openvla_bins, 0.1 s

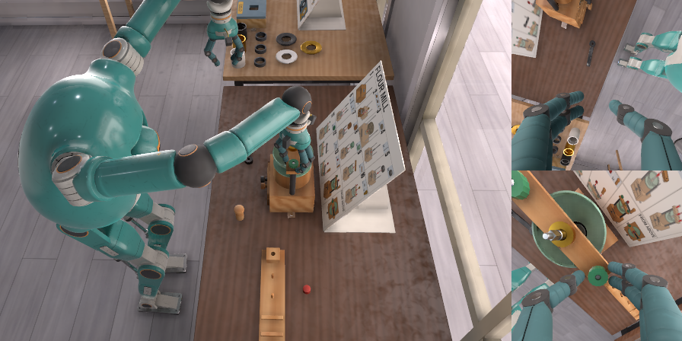R 106 -24 1260, 3 61 79, 78 48 -41, 33, tips 0 -26 145, 12 24 147, -12 25 147. L -94 -343 1382, 3 62 79, -97 22 -14, 36, tips 0 26 145, 12 -26 147, -12 -26 146. Base. Camera 1221, -3 -62 -79

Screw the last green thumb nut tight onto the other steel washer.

128 128 128 126 101 94 67 128 128 128 128 128 128 128 128 128 128 128 128 128 128 128 72 128 128 128 128 128 128 128 128 128 128 128 128
